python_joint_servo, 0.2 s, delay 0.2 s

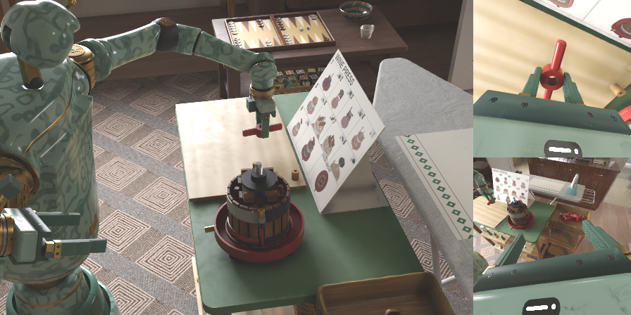R joints 9 56 78 136 -105 121 -52, 298 -378 451, 77 51 -38, 61 -75 26, 110. L joints 92 61 -102 68 -111 84 4, 527 497 68, 0 0 -100, 37 -93 0, 40. Torso joints 282. Base. Camera 636 -1128 1172, -9 80 -60, 100 10 -3
right.servo_j([0.149, 0.976, 1.356, 2.370, -1.831, 2.104, -0.916])
right.gripper.move(0.110)
left.servo_j([1.597, 1.071, -1.778, 1.195, -1.929, 1.460, 0.075])
left.gripper.move(0.040)
torso.move(0.282)
base.move(0.000, 0.000, 0.000)

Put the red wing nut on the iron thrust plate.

right.servo_j([0.148, 0.975, 1.358, 2.369, -1.831, 2.106, -0.918])
left.servo_j([1.622, 1.078, -1.781, 1.218, -1.942, 1.487, 0.080])
left.gripper.move(0.030)
